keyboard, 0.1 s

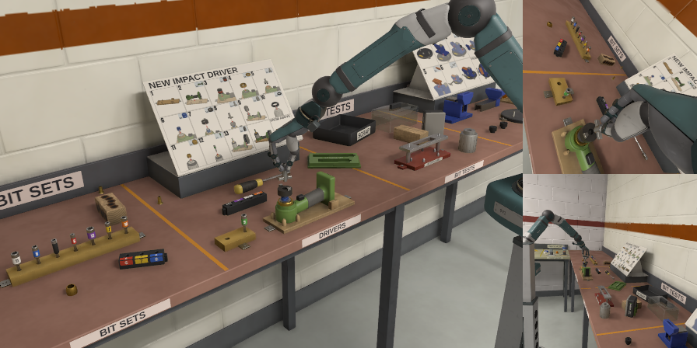R 39 517 1242, 0 100 0, -92 0 39, 2, tips 16 38 124, 21 52 125, 4 58 125. Base. Camera 690, -2 40 92, 100 4 0

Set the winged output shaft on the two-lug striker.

> f1 x2
